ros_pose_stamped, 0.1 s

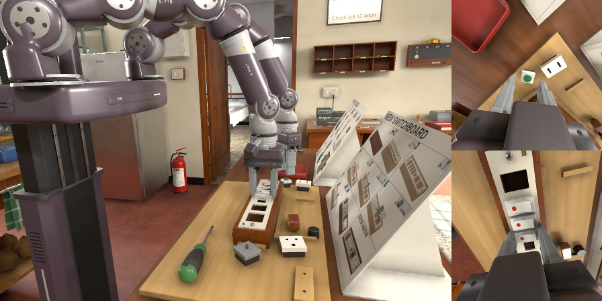R 452 51 71, 0 -1 -100, 100 -2 0, 43. L 497 246 74, 0 0 -100, 56 -83 0, 44. Base. Camera 551 -662 363, -26 93 -24, 96 26 -3
right_pose: {position: {x: 0.4520, y: 0.0515, z: 0.0708}, orientation: {x: 0.713, y: 0.701, z: -0.002, w: 0.002}}
right_gripper: {position: 0.0426}
left_pose: {position: {x: 0.4971, y: 0.2460, z: 0.0737}, orientation: {x: -0.956, y: -0.294, z: -0.001, w: 0.001}}
left_gripper: {position: 0.0436}
base: {forward: 0.0000, left: 0.0000, turn_left: 0.000}

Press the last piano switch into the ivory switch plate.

right_pose: {position: {x: 0.4522, y: 0.0518, z: 0.0695}, orientation: {x: 0.713, y: 0.701, z: -0.002, w: 0.001}}
right_gripper: {position: 0.0326}
left_pose: {position: {x: 0.4968, y: 0.2460, z: 0.0743}, orientation: {x: -0.956, y: -0.294, z: -0.001, w: 0.001}}
base: {forward: 0.0000, left: 0.0001, turn_left: 0.000}
